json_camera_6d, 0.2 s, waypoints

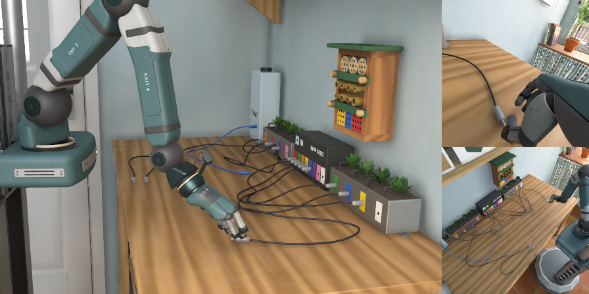R 33 200 1181, 37 82 45, 58 17 -80, 11, tips 17 28 106, 17 65 108, 6 43 74. Base. Camera 479, 2 -97 -22
{"arm": {"position": [0.033, 0.200, 1.181], "rotation": [0.725, -0.552, 0.411, 0.582, 0.172, -0.795], "gripper": 0.011, "thumb": [0.017, 0.028, 0.106], "index": [0.017, 0.065, 0.108], "middle": [0.006, 0.043, 0.074]}, "base": [0.000, 0.000, 0.000]}

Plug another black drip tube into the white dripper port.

{"arm": {"position": [0.040, 0.203, 1.189], "rotation": [0.702, -0.649, 0.292, 0.508, 0.169, -0.845], "gripper": 0.011, "thumb": [0.017, 0.029, 0.107], "index": [0.017, 0.065, 0.108], "middle": [0.006, 0.043, 0.075]}, "base": [0.001, 0.000, 0.000]}
